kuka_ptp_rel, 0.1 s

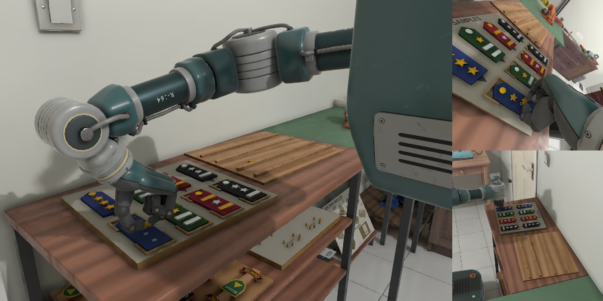R joints 83 -16 -102 74 -95 115 -2, 418 154 881, 0 -1 -100, 5 -100 1, 2, tips 18 33 107, 18 56 109, 6 45 63, -10 43 56, -22 42 51. Torso joints 689. Base. Camera -37 399 1175, 70 -65 -30, -68 -73 -1

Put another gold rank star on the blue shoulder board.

GRIP(0.0)
